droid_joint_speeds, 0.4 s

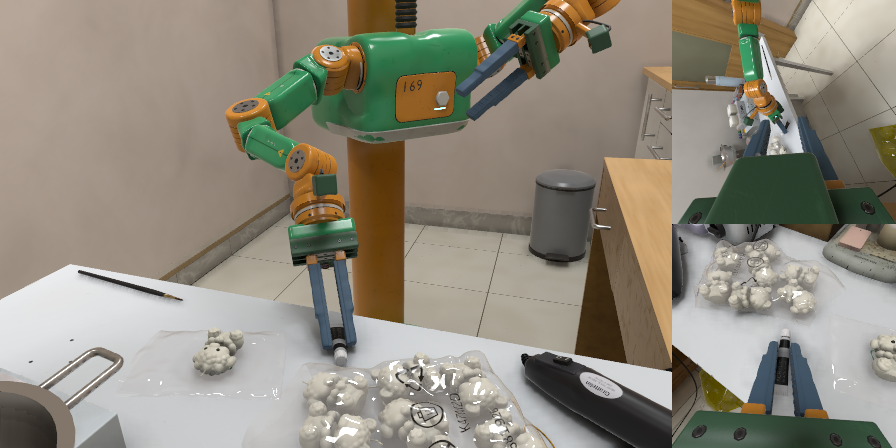R joints 53 60 -60 78 43 -43 -134, 544 -371 716, 73 -17 -67, -27 -96 -5, 15. L joints 129 10 -133 69 -165 -58 -155, 397 -94 935, -9 -81 -57, -21 58 -79, 35. Torso joints 607. Camera 986 -540 1039, -87 34 -37, 38 92 -5

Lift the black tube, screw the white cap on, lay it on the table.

[-0.01, 0.00, 0.00, 0.00, 0.00, 0.02, 0.00, 0.52, 0.00, -0.01, 0.00, -0.01, 0.00, 0.00, 0.00, 0.56, 0.000]
